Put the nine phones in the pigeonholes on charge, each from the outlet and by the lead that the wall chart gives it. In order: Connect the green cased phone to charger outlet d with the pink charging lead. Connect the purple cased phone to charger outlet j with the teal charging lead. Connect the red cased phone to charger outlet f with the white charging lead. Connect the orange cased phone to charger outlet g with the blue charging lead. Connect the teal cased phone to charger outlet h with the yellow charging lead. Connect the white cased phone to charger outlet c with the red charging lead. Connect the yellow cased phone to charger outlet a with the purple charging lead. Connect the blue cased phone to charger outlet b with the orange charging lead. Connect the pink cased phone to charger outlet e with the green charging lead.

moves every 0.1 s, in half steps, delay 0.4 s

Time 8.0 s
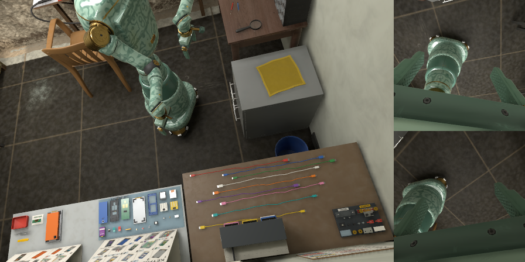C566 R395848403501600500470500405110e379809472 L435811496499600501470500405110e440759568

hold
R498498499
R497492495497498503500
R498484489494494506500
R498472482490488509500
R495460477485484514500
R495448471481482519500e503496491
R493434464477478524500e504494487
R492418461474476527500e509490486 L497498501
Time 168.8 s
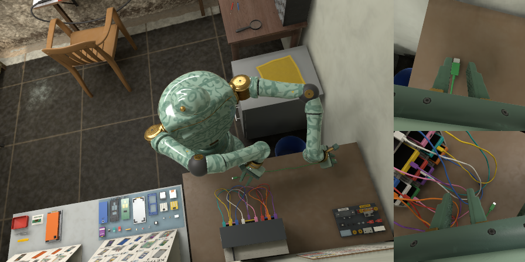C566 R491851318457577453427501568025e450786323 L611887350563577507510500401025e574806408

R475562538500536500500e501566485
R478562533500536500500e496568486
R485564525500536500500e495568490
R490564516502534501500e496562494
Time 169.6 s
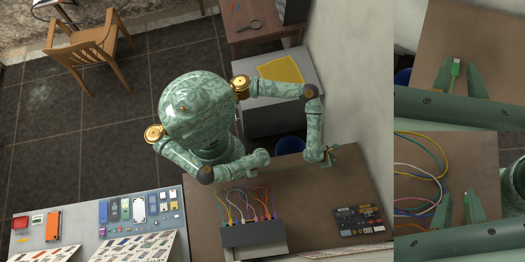C566 R481879332438577483474500597025e451812319 L611887350563577507510500401025e574806408

hold
hold
R495510503 L495508503
R493520502 L492520504499498497500
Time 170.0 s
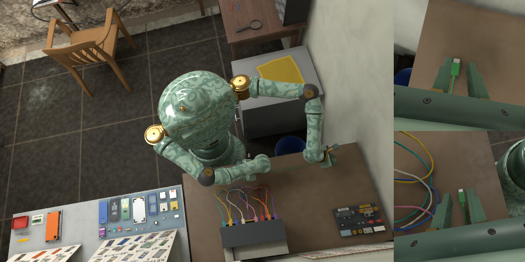C566 R481885333436577491486500599025e451817319 L611886350563577507510500401025e574806408

R493526502499502502500 L494526504
R496526501 L497526503
R497526501 L497524501
R499522502 L497520501
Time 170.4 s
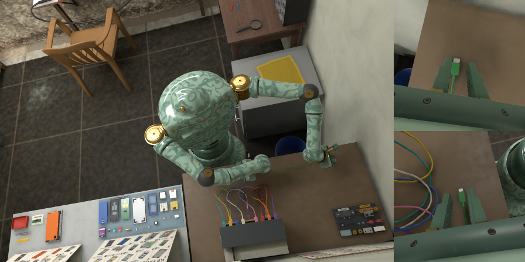C566 R480887333437577491486500599025e450818318 L611888351564577507510500401025e574807408

R499514502 L498512499
hold
hold
R500504500501500498500
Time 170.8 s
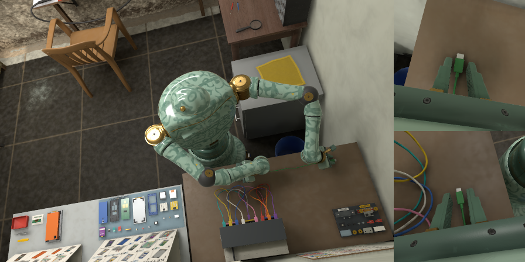C566 R480892333436576491487500599025e451822320 L610894351564576507511500401025e573810406

R500504500501500498475 L500504500499500502475
hold
hold
R499504502 L501504498500500500500
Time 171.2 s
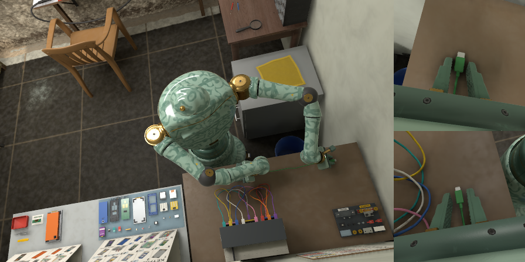C566 R480893333436576491487500599025e451822320 L610894351565576507511500401025e573811406

hold
hold
R499484502 L501486498
R497462501502498501500 L497464497
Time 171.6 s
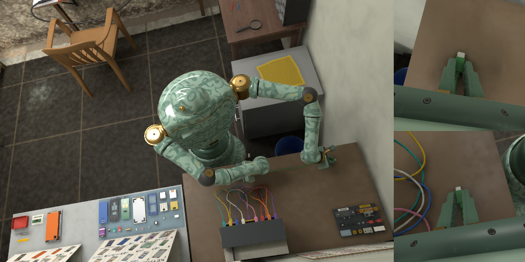C566 R480893333436577491487501599011e451822320 L610894351564576508512500401014e573811406

R495440503500488500500 L484442497500510500500
R492428506500476500500 L470430494500522500500
R489426507500468500500 L461428491500530500500
R489430502500464500500e495438496 L454434486500534500500e505458535
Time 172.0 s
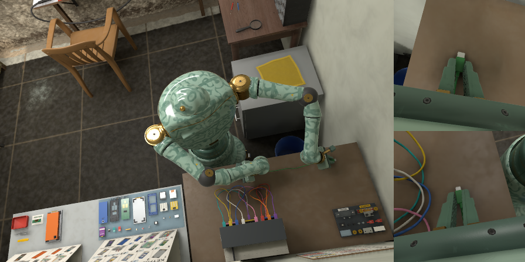C566 R480891333437577491486500599011e450820319 L610892351564576507511500401014e573809407

R490434492499462502500e492440497 L448442480501538498500
R492438480499462502500 L443448474501538498500
R494442466500462500500 L441456469500536500500
R497444459500460500500 L437464462500536500500
